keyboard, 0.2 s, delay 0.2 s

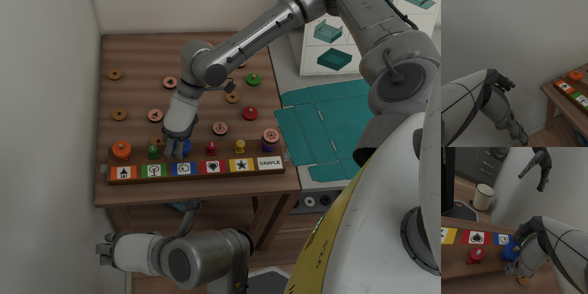R -32 875 527, -1 100 1, -43 1 -90, 50, tips 13 18 134, 25 84 135, 6 84 135, -11 44 70. L -106 792 242, -3 94 35, 100 2 4, 104, tips 9 10 133, 25 -112 135, 6 -113 135, -11 -113 131. Base. Camera 1718, 6 86 51, 100 -7 0

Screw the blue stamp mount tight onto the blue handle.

R> a1 s1 q23
